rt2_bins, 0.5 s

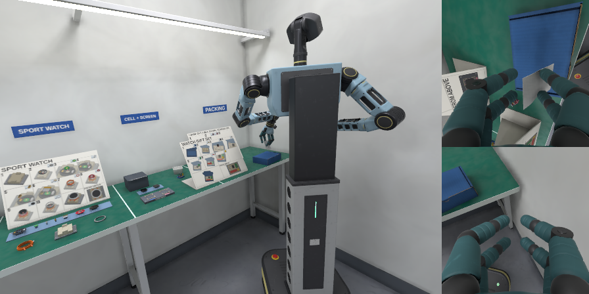R 381 -220 150, 74 17 -65, 21 -98 -1, 14, tips 19 -15 131, 19 15 131, -19 15 131, -19 -15 131. L 523 96 157, 29 25 -92, -71 -59 -39, 29, tips 19 40 131, 19 -4 130, -19 -4 130, -19 42 131. Base. Camera -1028 392 506, 97 3 -23, 1 -100 -8

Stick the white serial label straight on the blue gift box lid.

0 128 128 128 128 128 128 224 128 128 128 128 128 128 128 128 128 128 128 128 134 119 120 148 106 133 235 128 122 127 128 134 127 128 134 127 128 123 127 128 128 128
